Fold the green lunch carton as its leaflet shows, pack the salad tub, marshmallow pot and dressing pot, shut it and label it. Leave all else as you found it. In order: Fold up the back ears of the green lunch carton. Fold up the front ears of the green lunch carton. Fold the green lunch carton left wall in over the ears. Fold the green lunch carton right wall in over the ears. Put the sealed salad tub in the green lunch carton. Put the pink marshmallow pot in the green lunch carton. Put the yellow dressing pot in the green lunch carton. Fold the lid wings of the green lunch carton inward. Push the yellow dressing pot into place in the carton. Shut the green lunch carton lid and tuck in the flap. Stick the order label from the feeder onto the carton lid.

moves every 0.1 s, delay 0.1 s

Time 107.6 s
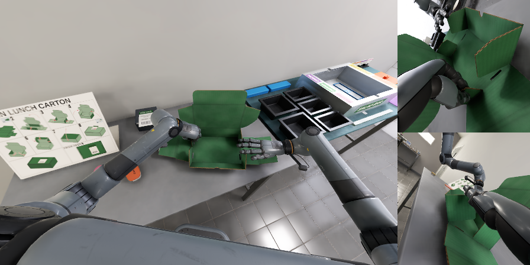C552 R559652328442582504419442506027t558603574i533640600m506653601r478644597e604603245 L490648354502594535400500504000t517460623i524446625m506443624r486442621e410612273 E508552

R500517501 L498507500
R500512507
R500509512i500501499
R500509515i500497503
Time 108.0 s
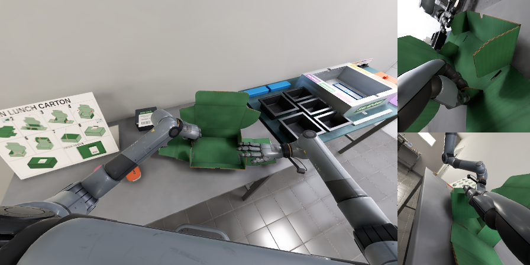C552 R560657329441581504419441505029t558603574i533644595m506653601r478644597e602604247 L491648355502594535400500504000t517459623i524446625m506443624r486442621e410612273 E508552

R501510516i500497503
R501510515i500497502 L500505500499497501500
R500510515i500497503 L501503500499495500500
R500511514i500497502 L501503500499496500500
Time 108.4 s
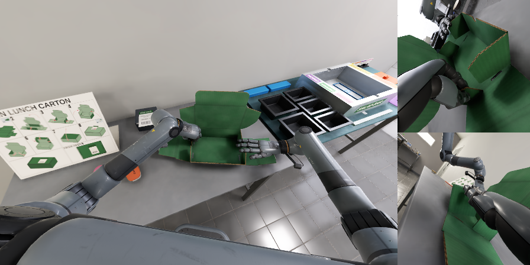C552 R560659335441581503419441505029t558603574i534645593m506653601r478644597e599604255 L491648354501594535400500502000t517460623i524446625m506443624r486442621e411612273 E508552

R501511513i499494506 L500503501
R501513511i499493508
R500515508i499495507
R500513504i499495507
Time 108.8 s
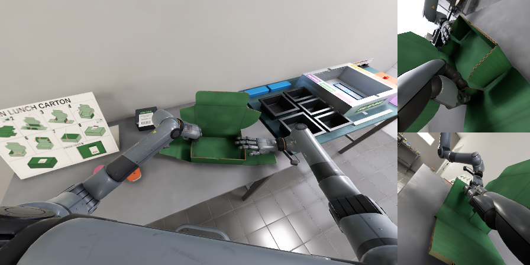C552 R560663340441581504420441505029t558603574i534645592m506653601r478645596e594603263 L491648354500594534400500499000t517460623i524446625m506443624r486441621e411612272 E508552

Ri499494509
Ri499491512
hold
Ri499491511r501495506
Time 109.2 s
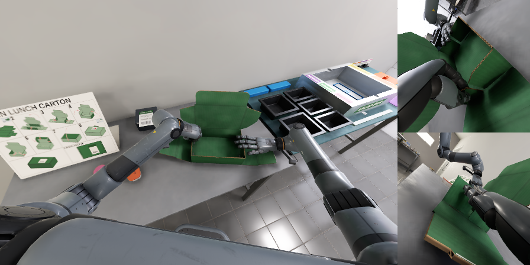C552 R560664342440580504420440505030t558603574i534647590m506653601r478648592e593602266 L491648355500594535400500499000t517460623i524446625m506443624r486441621e412612272 E508552

hold
R501510498i499491510r501495507 L500501501500500500500
Ri499491510
Ri499491510r501494507
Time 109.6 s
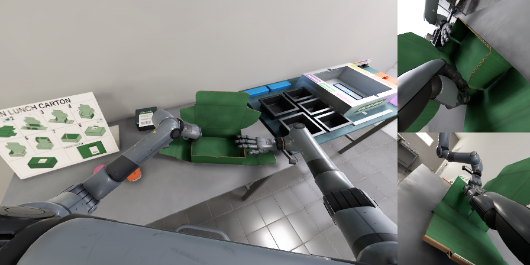C552 R560663342440580504420440505029t558603574i534645593m506653601r478648592e593602266 L491648354500594535400500499000t517460623i524446625m506443624r486441621e411612272 E508552

Rr501491510
Ri499492510r501491510
Ri499491510r501492509
hold
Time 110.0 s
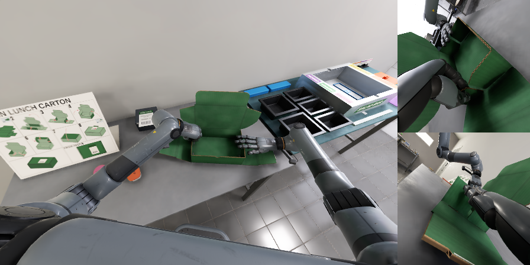C552 R560663342440580504421439505029t558603574i534645594m506653601r478646595e593602266 L491648354500594535400500499000t517460623i524446625m506443624r486441621e411612272 E508552

Ri499490512r501493508
Ri499490511r501493508
Rr501492509 Lt502492497i500505498m500502499
Ri498487513 Lt500499500i500501500m500501500r500501500
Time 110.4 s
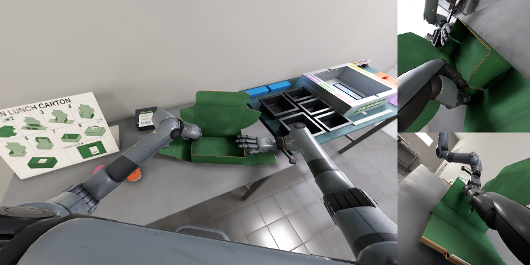C552 R560663343439579505421439505029t558603574i534644595m506653601r478644597e593602266 L491648354500594535400500499000t517460623i524446625m506443624r486441621e411612272 E508552

Ri498486513 Lt500501500i500499500m500499500r500499500
Ri499491508 Lt500501500i500498500m500498500r500498500
Ri499492507r501495506 Lt501502500i500498500m500497500r500497500
Ri499493506r501495505 Lt501503500i500497500m500497500r500497500
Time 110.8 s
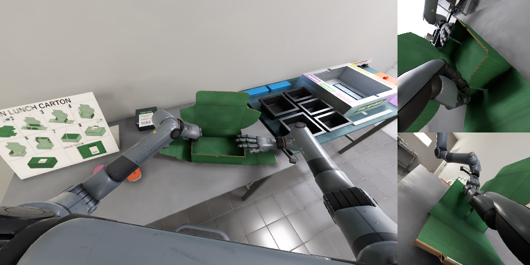C552 R560662343439579504421439506027t558603574i533641599m506653601r478643599e593602267 L491648354500594535400500499002t517462623i524444625m506441624r486439621e412612272 E508552

Ri499493506r501495505 L501500501t500509500i501490500m500492500r499493500
Ri499493505r501495505 Lt500514500i501487500m500488500r499488500
Lt499518500i502483500m500487500r499489500
Ri499493505 Lt500517500i502484499m500486500r499486500
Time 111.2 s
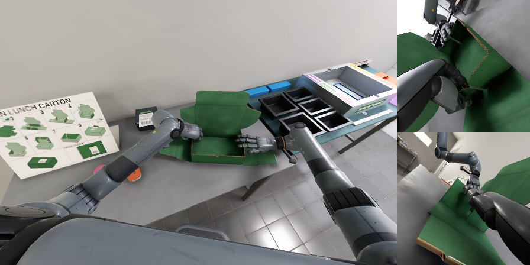C552 R561663343439579504421439506027t558603574i533641598m506653601r478644597e593602266 L491648354500594535400500499022t517472623i525434625m506432624r485430621e412612272 E508552

Ri499493505 Lt500512500m500490500
Ri499495504 Li501494500r500495500
R500511497499499496500i499496504r501493508
Ri500498503
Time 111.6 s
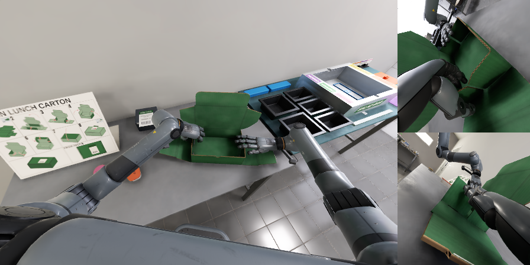C552 R560663342440580504421439505027t558603574i533640597m506653601r478646595e593602266 L491648354500594535400500499049t517486624i527420625m506420624r484420621e412612272 E508552

Rr501492509
Ri499494507
R501510497i499496505r501491510
hold
Ri499495506r501491510 L501495501
